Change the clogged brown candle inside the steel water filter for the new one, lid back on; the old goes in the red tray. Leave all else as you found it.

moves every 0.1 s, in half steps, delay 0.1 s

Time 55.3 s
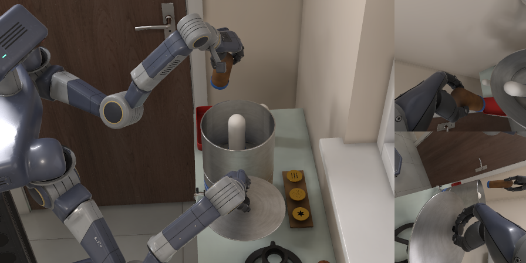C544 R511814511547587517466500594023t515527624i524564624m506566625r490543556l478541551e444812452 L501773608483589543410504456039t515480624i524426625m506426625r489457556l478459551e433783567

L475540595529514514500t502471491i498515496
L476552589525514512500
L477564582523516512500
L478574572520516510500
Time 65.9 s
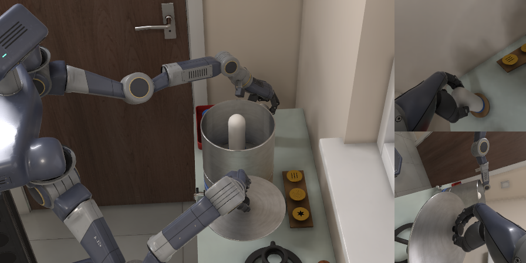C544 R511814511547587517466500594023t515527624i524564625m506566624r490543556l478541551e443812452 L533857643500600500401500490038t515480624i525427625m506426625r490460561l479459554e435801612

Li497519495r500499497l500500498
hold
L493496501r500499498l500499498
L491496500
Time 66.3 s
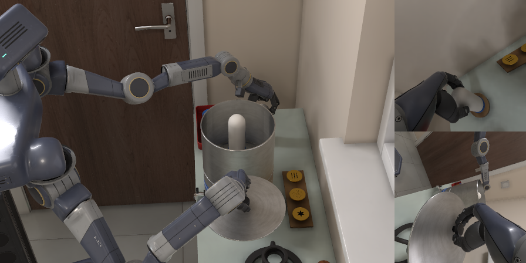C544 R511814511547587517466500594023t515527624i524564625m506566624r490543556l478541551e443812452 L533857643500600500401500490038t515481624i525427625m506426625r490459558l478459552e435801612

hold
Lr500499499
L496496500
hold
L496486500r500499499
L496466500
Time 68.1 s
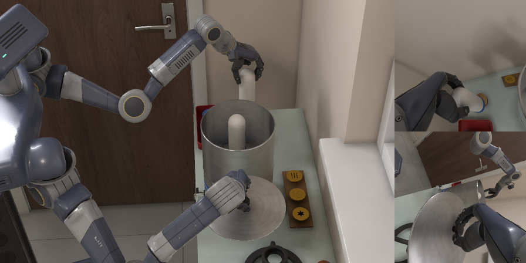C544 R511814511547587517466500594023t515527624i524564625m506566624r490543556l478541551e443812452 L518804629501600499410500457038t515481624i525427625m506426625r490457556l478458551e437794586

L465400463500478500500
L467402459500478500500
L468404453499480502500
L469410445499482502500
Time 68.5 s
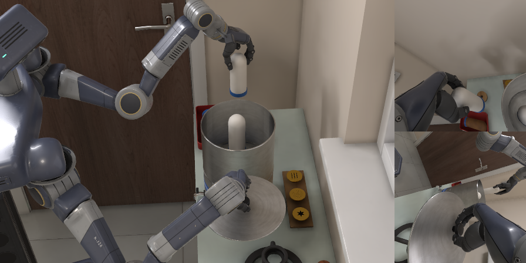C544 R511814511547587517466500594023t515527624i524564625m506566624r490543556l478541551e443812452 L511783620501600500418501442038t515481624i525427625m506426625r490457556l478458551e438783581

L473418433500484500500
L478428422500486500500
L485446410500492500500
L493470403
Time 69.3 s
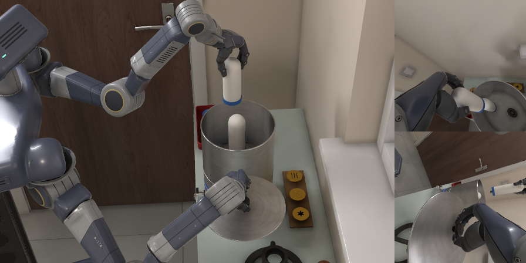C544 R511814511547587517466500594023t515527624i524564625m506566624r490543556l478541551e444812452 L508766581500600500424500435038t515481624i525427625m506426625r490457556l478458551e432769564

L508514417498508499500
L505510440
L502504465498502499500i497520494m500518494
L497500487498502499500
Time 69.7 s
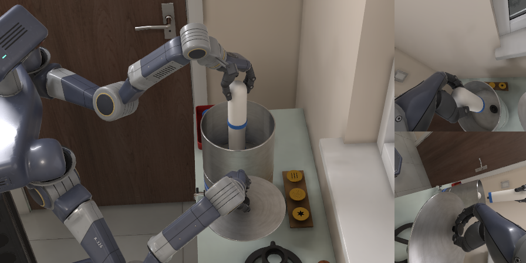C544 R511814511547587517466500594023t515527624i524564625m506566624r490543556l478541551e444812452 L510769564500600500421500439038t515481624i525427625m506426625r490457556l478458551e429767561

hold
hold
hold
hold
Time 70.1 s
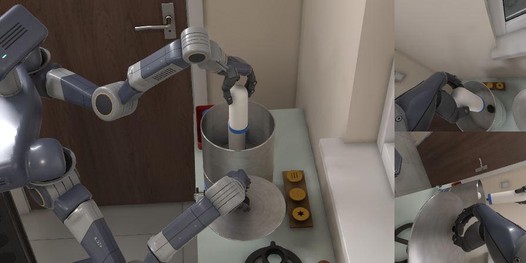C544 R511814511547587517466500594023t515527624i524564625m506566624r490543556l478541551e444812452 L511769563500600499420500440039t515481624i525427625m507426625r490457556l478458551e429767561

Rt500515496i499496499m500490496
L496498504
hold
hold
hold
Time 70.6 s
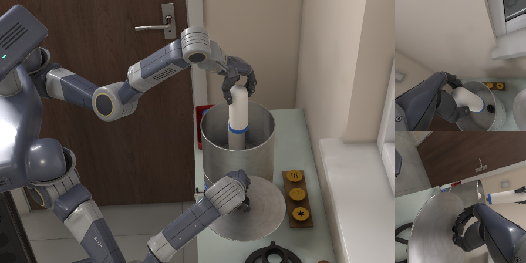C544 R511814511547587517466500594023t515527624i524564625m506566624r490543556l478541551e444812452 L511769564500600499420500440039t515481624i525427625m507426625r490457556l478458551e429767561

L496516503500496500500
L496540503500490500500
L497564501502484501500
L497580501502480501500
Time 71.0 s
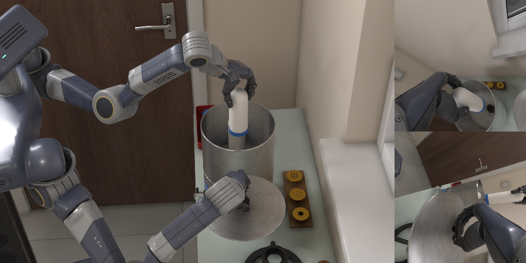C544 R511814511547587517466500594023t515527624i524564625m506566624r490543556l478541551e444812452 L511775564500600500424500436039t515481624i525427625m507426625r490457556l478458551e429774560

L497590501500480500500
L497592501501482498500
L495588502501486498500
L495580502500490500500
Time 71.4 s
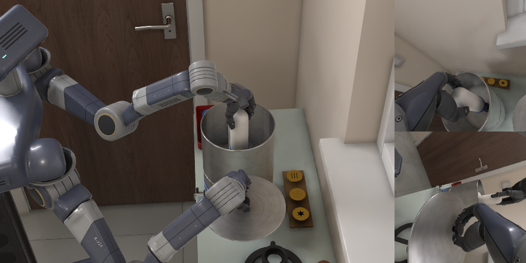C544 R511814511547587517466500594023t515527624i524564625m506566624r490543556l478541551e444812452 L511796564500600500433501425039t515481624i525427625m507426625r490457556l478458551e427788559

L496568503e490536497
L496556503
L496540500
L495524502
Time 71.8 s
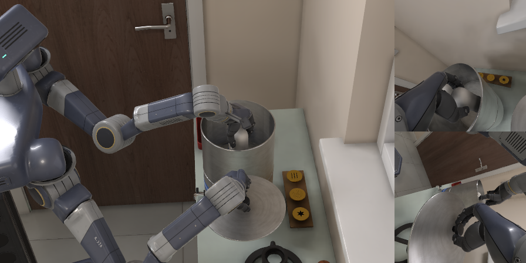C544 R511814511547587517466500594023t515527624i524564625m506566624r490543556l478541551e444812452 L511811564500600500436500423039t515481624i525427625m507426625r490457556l478458551e425797558

L496514503
L496512503
L496512503
L496510500
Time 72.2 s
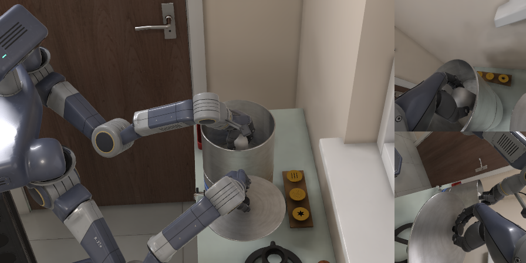C544 R511814511547587517466500594023t515527624i524564625m506566624r490543556l478541551e444812452 L511815564500600500436500423039t515481624i525427625m507426625r490457556l478458551e424799559

L496504500
hold
hold
L496500503500510500500t504467490i496519495m499517495
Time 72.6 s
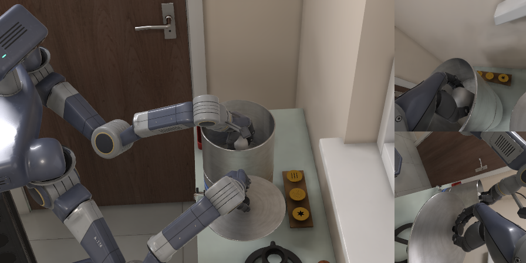C544 R511814511547587517466500594023t515527624i524564625m506566624r490543556l478541551e444812452 L511816564500600500436500423039t515480624i525427625m507426625r490457556l478458551e424799559

L496498504500526500500t504469491i497518495m500516495
L495498502500554500500t503470492i497517496m500515496
L495500502500578500500t501471492m500514496
L495500502500590500500t501472492
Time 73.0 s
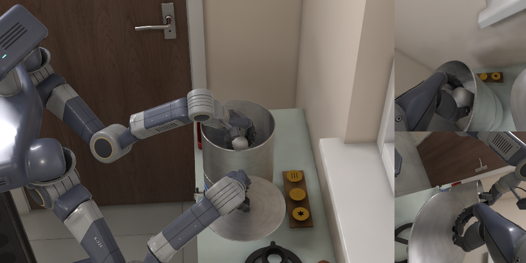C544 R511814511547587517466500594023t515527624i524564625m506566624r490543556l478541551e444812452 L511816564500600500412500452039t517481624i524427625m506426625r490457556l478458551e421806559

L496500503499592502500t501473493i498517496m500514496
L496500503499594502500t500472493e513502520
L495500502500594500500t500471492i498518496
L495500502500590500500
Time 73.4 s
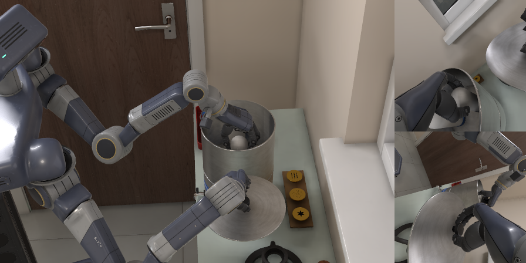C544 R511814511547587517466500594023t515527624i524564625m506566624r490543556l478541551e444812452 L511816564500600501402500520039t516481624i524427625m506426625r490457556l478458551e423808564

L496502503499584502500t501478495i498513497m500511497
L496502504499568502500t501492499i499504499m500504499
L496500504499544502500t501501500i500499500m500499500
L496500503499510502500t500502500i500498500m500498500
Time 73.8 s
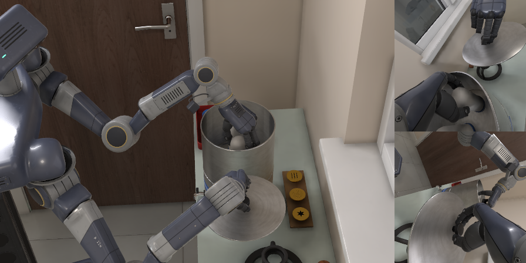C544 R511814511547586517466500594023t515527624i524564625m506566624r490543556l478541551e444812452 L511816564501600501424500565041t516482625i524425625m506425626r490457556l478458551e429804570

L495498502499478502500t500503500i500497500m500497500
L495498502500444500500t500504500i500496500m500496500
L496498500500418500500t499507500i500492500m500492500r500500503l500501504e468522462
L497496501500406500500t499505500i500492500m500495500r500501503l500501503
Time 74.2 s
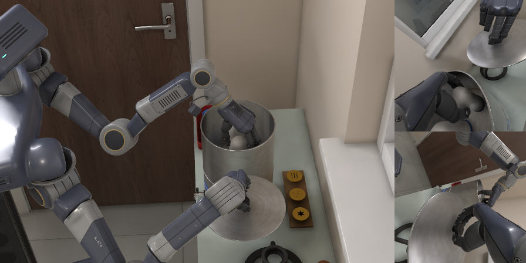C544 R511814511547587517466500594023t515527624i524564625m506566624r490543556l478541551e444812452 L511816564500600500405500533052t516487625i524420625m506420626r490457556l478459552e424808565

L497498501502404501500i500496500r500502507l501502506
L499498502503402499500t499500500i500501500r500501504l500501503
L497498501501404498500l500500503
L497496501501404498500r500500502l500500502
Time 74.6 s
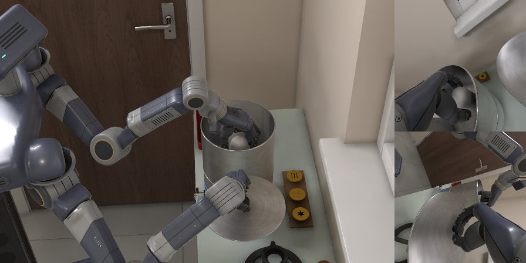C544 R511814511547587517466500594023t515527624i524564625m506566624r490543556l478541551e444812452 L511816564499600500408499462057t515489625i524417625m506417626r490459562l478460557e421807560

L497496501501406498500
L497496501501414498500r500500502
L496498503501424498500r500500502l501500501
L498498504500442500500t500495500i500506500m500506500r500501502
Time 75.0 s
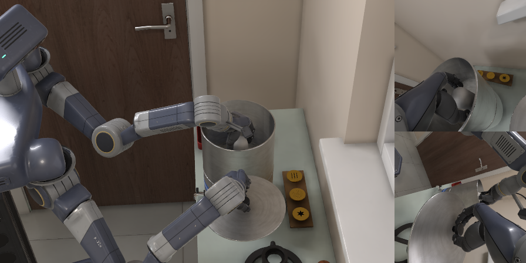C544 R511814511547586517466500594023t515527624i524564625m506566624r490543556l478541551e444812452 L511816564500600501450500414056t515489625i524418625m506417626r490459564l478461559e426795559

L496498503500480500500t500488500i500512500m500512500
L496498503498520499500i500512500m500512500
L496500500498556499500t500497499i499500499m500501499e471560486
L495500502500580500500t501485497i499504499m500503498r500499498l500500499
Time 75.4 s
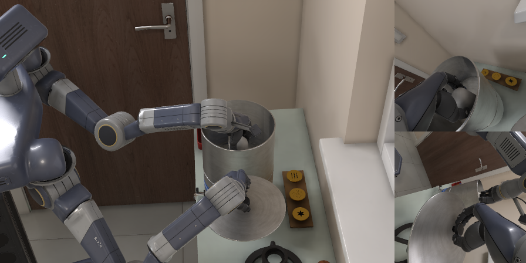C544 R511814511547587517466500594023t515527624i524564625m506566624r490543556l478541551e444811452 L511815564500600500442500419043t515484625i524426626m506426626r490460566l479460559e425797559

L495500502500590500500t503471492i498511497m499510495r500500497l500500497
L496500503500592500500t503467490i498516496m499515495
L498500504500592500500r500500497
L498498504499590502500t502465489i498521495m500519494r500500497l501499498
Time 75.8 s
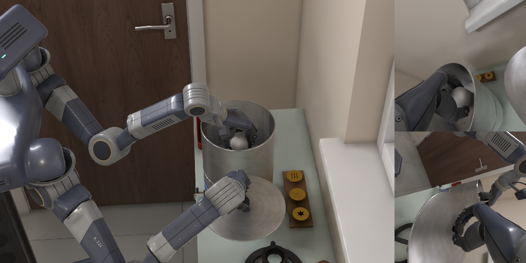C544 R511814511547586517466500594023t515527624i524564625m506566624r490543556l478541551e444811452 L511816564500600500404500474039t516480624i523425625m506426625r490460563l479460556e421808560

L498498504499590502500l501499498
L498500504500592500500m500518494r500500497l500499498e523488525
L496500503498590499500
L496500503497580501500t501476494i499513498m500511497l500500499
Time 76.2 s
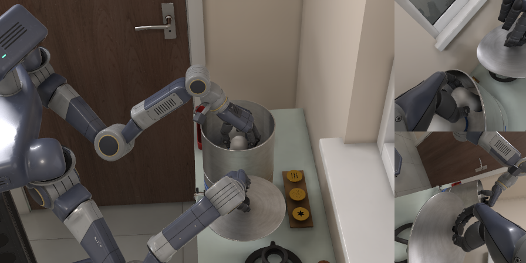C544 R511814511547586517466500594023t515527624i524564625m506566624r490543556l478541551e444812452 L511816564500600501408500540039t516481624i524426625m506427625r491460559l479459554e425807565

L496500503499562502500t500494499i500503499m500503499r500500501l501500500
L496500503499538502500t500501500i500499500m500499500l501500501
L496500503499510502500t500502500i499498500m500498500
L496498500500482500500t500503500i499497500m500497500r500500501
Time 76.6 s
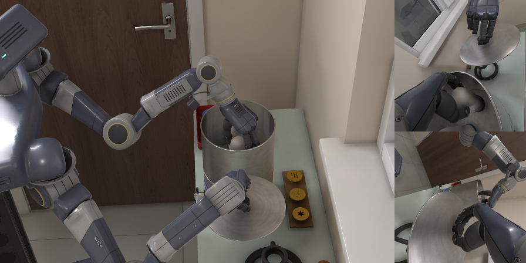C544 R511814511547587517466500594023t515527624i524564625m506566624r490543556l478541551e444812452 L511816564500600501424499565044t516483624i524424625m506424625r491460560l479459554e429803570

L496500500500444500500t500506500i500495500m500495500r500500501
L496498500500414500500t499507500i500492500m500493500r500500502l500501502
L496498500500400500500t499504500i500496500m500496500r499499503e467518459
L497498501501396498500r499499503l500500503
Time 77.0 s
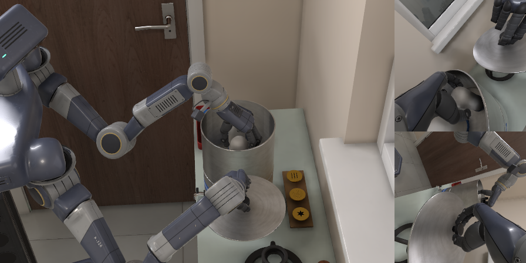C544 R511814511547587517466500594023t515527624i524564625m506566624r490543556l478541551e444812452 L511816564499600500401499514057t515489624i524417625m506418625r491460562l479460556e423808563

L497498501501394498500r500500502l500500502
L497496501501394498500r500500502l500500502
L499496502503394499500r500500502
L499496502503398499500t500499500l500501501
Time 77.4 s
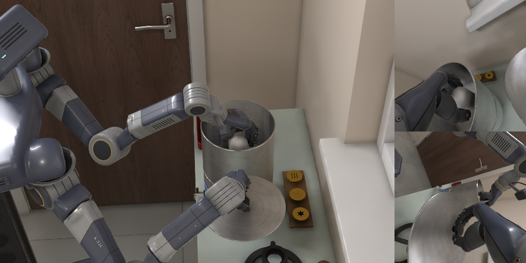C544 R511814511547587517466500594023t515527624i524564625m506566624r490543556l478541551e444812452 L511816564499600500420499439056t515489624i523417625m506418625r490459565l479460559e422804558

L496496503501412498500
L496498503501430498500t500496500i500504500m500503500
L496498503t500488500i500512500m500511500
L496498503498506499500t500488500i500512500m500512500
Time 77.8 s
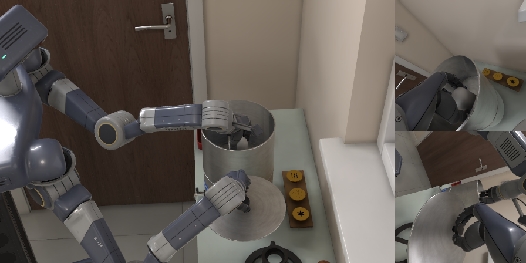C544 R511814511547587517466500594023t515527624i524564625m506566624r490543556l478541551e444812452 L511815564500600501459501409048t515485624i523422625m506422625r490459566l478461559e428790560

L496500500498546499500t500497500i500501500m500501500
L496500500499576502500t501485497i499504499m500503498r500500498l501500499e470564488
L496500500499588502500t502471492i499511497m500510496r500500497l501500497
L496500503500590500500t503466489i498517496m499516495
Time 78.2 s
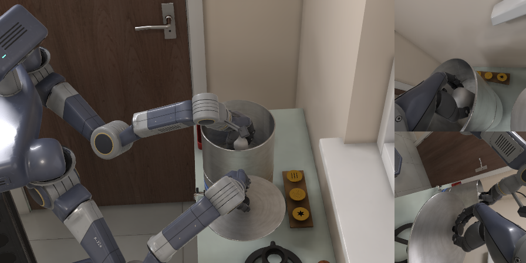C544 R511814511547586517466500594023t515527624i524564625m506566624r490543556l478541551e444811452 L511816564499600500421499438041t516480624i524425625m506424625r490459564l479461558e422803558

L496498503500592500500r500500497l501500497
L498498504500592500500t503465488i498520495m500519494r500500497
L498500504500592500500l500500498
L497500501500592500500t502465488r500500497l500500498
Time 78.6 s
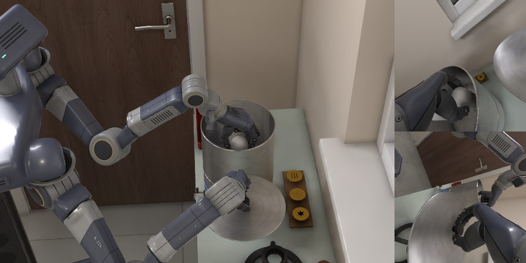C544 R511814511547587517466500594023t515527624i524564625m506566624r490543556l478541551e444812452 L511816564500600501400500502039t516480624i524425625m506425625r490460561l479461555e422808562

L497500501499588502500l500500498e529480528
L497500501499584502500t502471492i498516497m500515496
L496500500498568499500t501489498i499506499m500506499r500500501l500500501
L495500502498548499500t501500500i500499500m500499500
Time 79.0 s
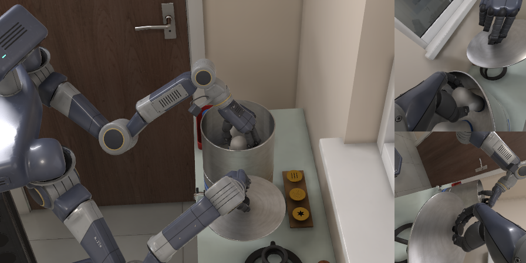C544 R511814511547587517466500594023t515527624i524564625m506566624r490543556l478541551e444812452 L511816564500600500419500559040t515480624i524425625m506425625r490460559l479461553e428804568

L495500502500526500500t501502500i500498500m500498500
Lt501503500i500497500m500497500
Lt500504500i500496500m500497500
Lt500508500i500493500m500492500r500500502l500500502
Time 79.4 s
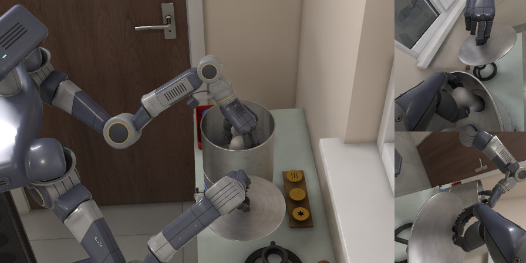C544 R511814511547586517466500594023t515527624i524564625m506566624r490543556l478541551e444812452 L511816564500600500426500568047t516484624i524422625m506421625r490460560l479461554e429803570

L497498501t499506500i499495500r500499503l500500503
Li499499500m500497500r500500504
Lm500502500r500500502
L497498501500494500500t500499500i500501500r500500502l500500502
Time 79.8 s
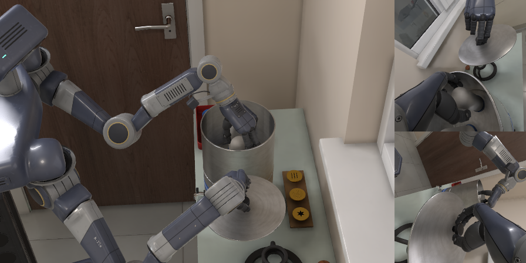C544 R511814511547587517466500594023t515527624i524564625m506566624r490543556l478541551e444812452 L511816564500600500426500568057t515489624i524418625m506416625r491460564l478461557e429803570

L497498501500482500500t500499500r500500502
L497498501500452500500
L497498501500420500500e468522462
L496498500501404498500l501500501
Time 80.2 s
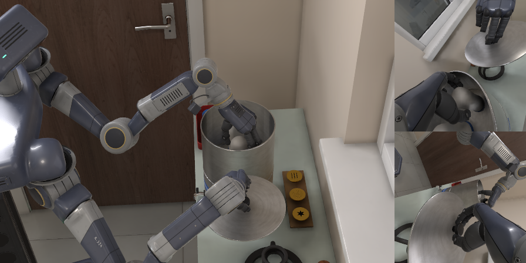C544 R511814511547587517466500594023t515527624i524564625m506566624r490543556l478541551e444812452 L511816564499600500407499538056t515489624i524418625m506418625r491460566l478461559e425806565

L496496500501398498500
L496498503503394499500
L498498504503394499500
L499496502501394498500
